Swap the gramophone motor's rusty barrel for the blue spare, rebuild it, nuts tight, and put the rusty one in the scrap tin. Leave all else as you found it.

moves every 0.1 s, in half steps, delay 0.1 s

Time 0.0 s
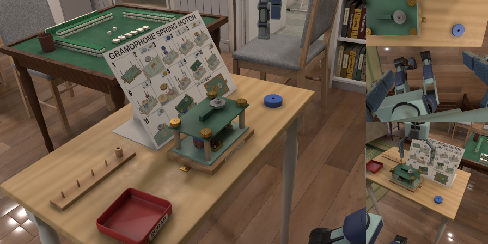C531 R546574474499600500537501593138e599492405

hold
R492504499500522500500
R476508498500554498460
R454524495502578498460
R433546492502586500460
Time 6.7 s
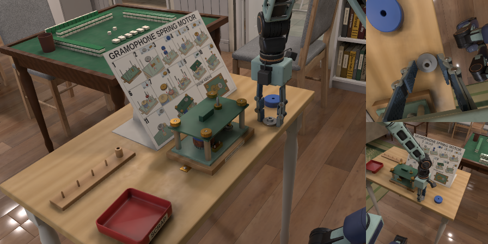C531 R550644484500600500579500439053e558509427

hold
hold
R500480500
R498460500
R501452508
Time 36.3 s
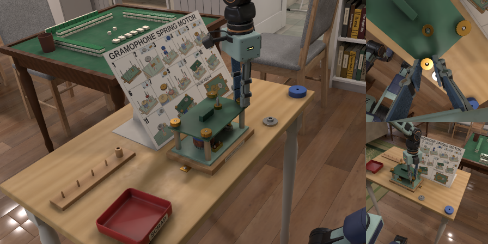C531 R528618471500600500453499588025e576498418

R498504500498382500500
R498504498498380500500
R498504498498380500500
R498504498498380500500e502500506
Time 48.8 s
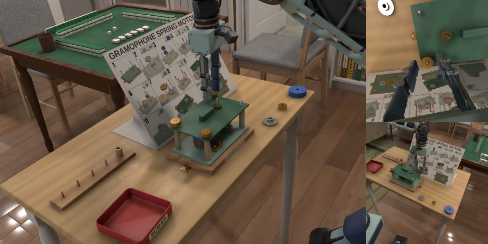C531 R508618486500600500449500414042e532525404

hold
hold
R500500498500500500474
hold
R500500500
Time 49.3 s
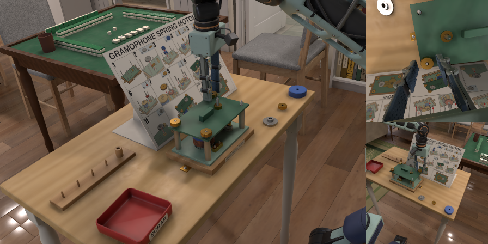C531 R508619486500600500449500414040e531526404

hold
hold
hold
hold
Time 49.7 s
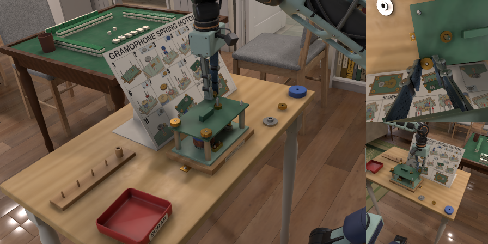C531 R508619486500600500449500414026e531526404

hold
R500500500500450500500
R500500500498400498500
R500500502498382498500e527472520
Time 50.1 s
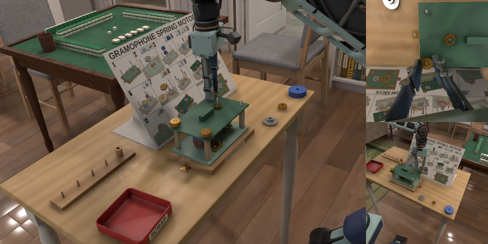C531 R508619486500600500472500404025e533525405

R500502502498380500500
R500502502498380500500
R500502502498382498500
R500502502498380498500
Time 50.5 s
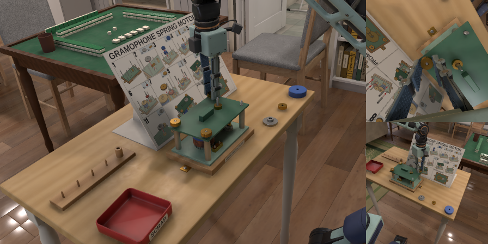C531 R508619486500600501558500419025e539518409

R500502502496380498500e526482524
R500502502496378498500
R500502502498380498500
R500502502498382498500
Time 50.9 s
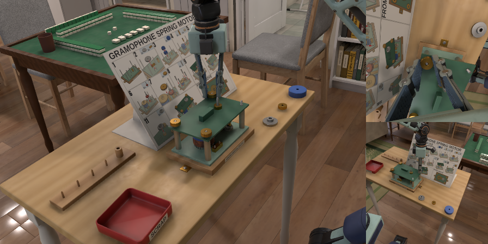C531 R508619486500600500600500495025e545513415

R500504502498380498500
R500504502498380498500e519492521
R500504502498380498500
R498504500498382498500
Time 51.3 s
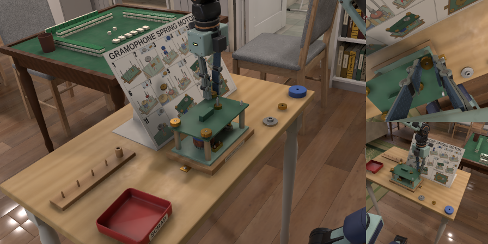C531 R508619486500600500566500575025e551510420

R498504500498380500500
R498504500498380500500
R498504500498378500500
R498504500498380500500
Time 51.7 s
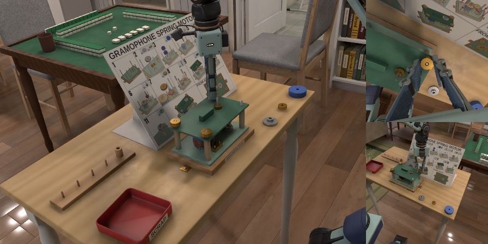C531 R509619486500600500482500598025e556509425

R498504500498382500500e515498517
R498504500498382500500
R498506500498380498500
R498506500498380498500
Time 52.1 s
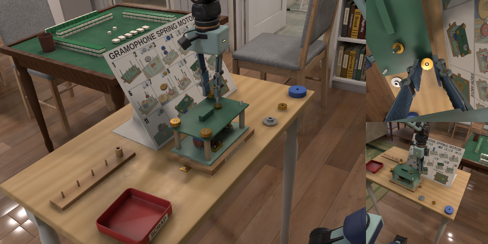C531 R509619486500600500412500548025e560508428

R498506500498382500500
R498506500498380500500
R498506500498388500511
R498506500498430500500
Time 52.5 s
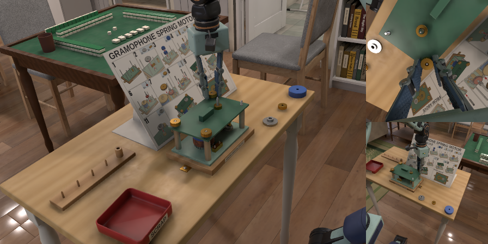C531 R509618486500600501408500461025e565507433

R498506500498480500500
R500502498500544500500
R502500498500596500500e481500479
R500500500500618500500
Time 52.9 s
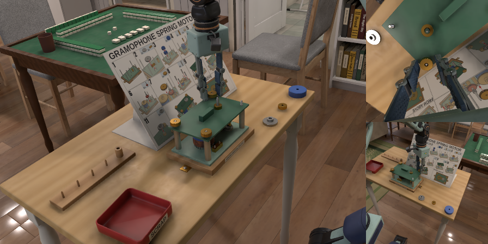C531 R508619486500600500407500464036e566508434

R500500500502620500500
R500500500502620500500
R500500500502620502500
R500500502502620500500
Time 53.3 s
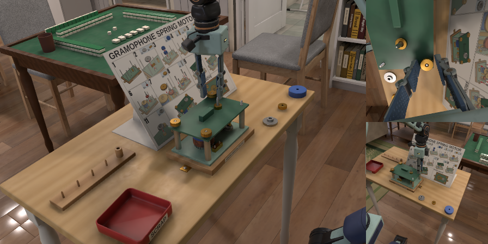C531 R508619486500600500414500551036e561508430

R502500500500620500500
R500500500500620500500
R500500500502618500500e474506476
R498498500502618502500
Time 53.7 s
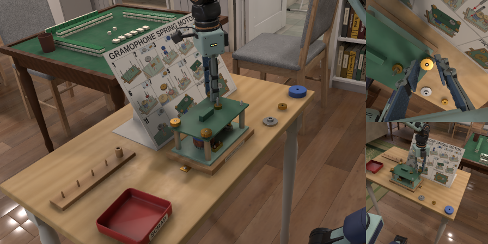C531 R508619486500600500487500599036e557509426

R500498500502620502500
R502500502500620500500
R500502500500620500500
R500500500502618500500e472512474
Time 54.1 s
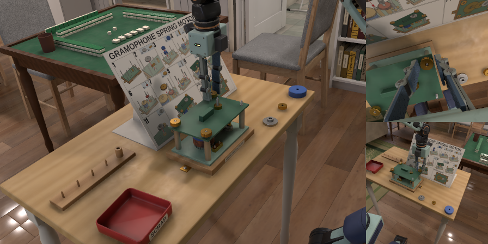C531 R508619486500600500569500572036e552510421

R500500500502620500500
R500500498502620502500
R500500500502620502500
R500498500502620502500
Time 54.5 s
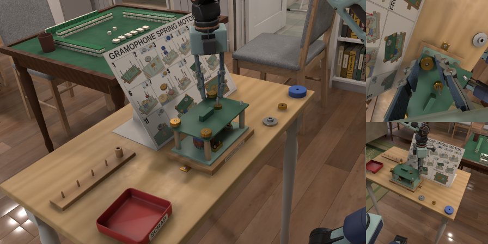C531 R508619486500600500600500490036e546513416

R500500500500620500500e468524474
R500500500500618500500
R500500500502620502500
R500500500502618502500
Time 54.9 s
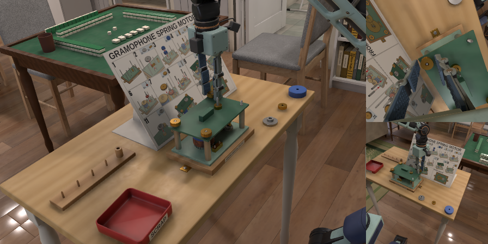C531 R508619486500600500555500416036e540517411

R500500500502612502481
R498500502500570500500
R500500500500520500500
R502500500500454500500e506492504
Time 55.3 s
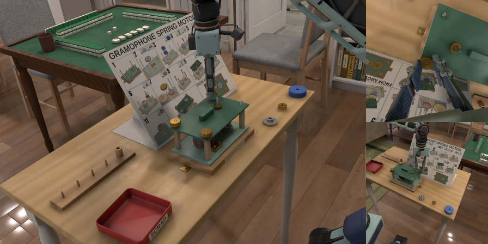C531 R508619486500600500493500400026e535522407

R502500500500404498500
R502500502498384498500
R502500502498380498500
R502502502498382498500
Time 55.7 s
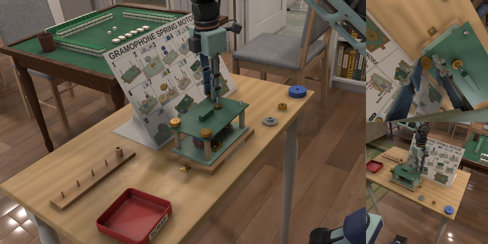C531 R508619486500600500558500419025e539518409

R500502502498380498500
R500502502498378498500e526484524
R500502502498380498500
R500502502498380498500
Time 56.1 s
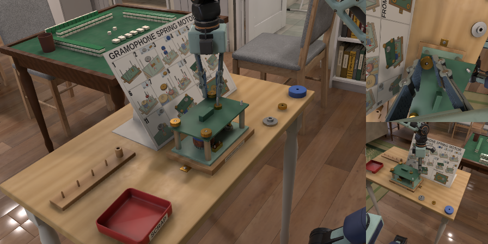C531 R508619485500600501600500495025e545513414

R500502502498380498500
R498502502498380498500
R498502502498380498500e519492521
R498504502498380500500
